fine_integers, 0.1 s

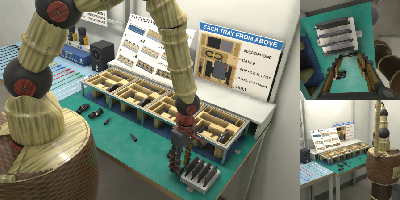R 392 -323 33, 1 -1 -100, -99 15 -1, 52. Base. Camera -349 -710 825, 69 50 -52, 61 -79 4
39244,-32305,3317,-20467,23790,-185,5218,0,0,0

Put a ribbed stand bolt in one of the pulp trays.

39864,-31938,8556,-20473,23789,-158,4656,15,-8,1
